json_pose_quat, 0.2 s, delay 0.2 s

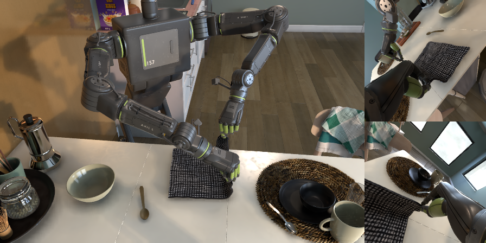R 631 -2 104, 15 18 -97, 60 76 23, 0, tips 14 39 125, 16 53 126, 6 45 62, -10 43 56, -22 42 51. L 428 112 101, 0 0 -100, -56 83 0, 0, tips 16 -39 123, 16 -56 124, 7 -45 63, -10 -43 56, -22 -42 51. Camera 1182 -425 814, -74 35 -58, 45 89 -4
{"right": {"position": [0.631, -0.002, 0.104], "rotation": [0.041, 0.327, 0.938, 0.109], "gripper": 0.000, "thumb": [0.014, 0.039, 0.125], "index": [0.016, 0.053, 0.126], "middle": [0.006, 0.045, 0.062], "ring": [-0.010, 0.043, 0.056], "little": [-0.022, 0.042, 0.051]}, "left": {"position": [0.428, 0.112, 0.101], "rotation": [0.001, 0.291, -0.957, 0.000], "gripper": 0.000, "thumb": [0.016, -0.039, 0.123], "index": [0.016, -0.056, 0.124], "middle": [0.007, -0.045, 0.063], "ring": [-0.010, -0.043, 0.056], "little": [-0.022, -0.042, 0.051]}}

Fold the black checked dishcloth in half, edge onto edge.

{"right": {"position": [0.592, -0.075, 0.104], "rotation": [0.036, 0.292, 0.949, 0.109], "thumb": [0.020, 0.079, 0.104], "index": [0.025, 0.014, 0.102], "middle": [0.006, 0.045, 0.063], "little": [-0.021, 0.041, 0.051]}, "left": {"position": [0.388, 0.039, 0.099], "rotation": [0.000, 0.200, -0.980, -0.001], "thumb": [0.020, -0.073, 0.105], "index": [0.023, -0.024, 0.106], "middle": [0.007, -0.045, 0.064]}}
